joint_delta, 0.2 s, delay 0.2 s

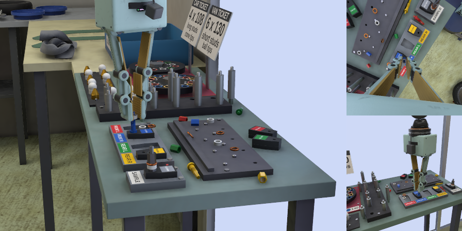R joints 30 38 100 0 42 -50, 709 -390 878, 0 0 -100, -35 94 0, 15. Torso joints 18. Camera -410 -229 1208, 93 -20 -29, -21 -98 0

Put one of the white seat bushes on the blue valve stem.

R500506503500490500497
